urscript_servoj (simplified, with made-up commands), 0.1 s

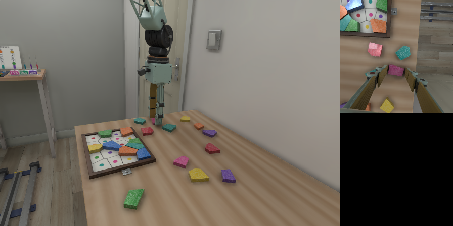R joints -29 54 87 0 39 -146, 802 424 31, 0 0 -100, 9 100 0, 68. Torso joints 154. Camera 470 -276 356, 47 81 -37, 88 -48 7
servoj([-0.5030, 0.9415, 1.5239, -0.0030, 0.6775, -2.5503])
rq_move(157)
set_torso([0.154])

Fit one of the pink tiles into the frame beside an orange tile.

servoj([-0.5034, 0.9403, 1.5273, -0.0041, 0.6716, -2.5491])
rq_move(178)
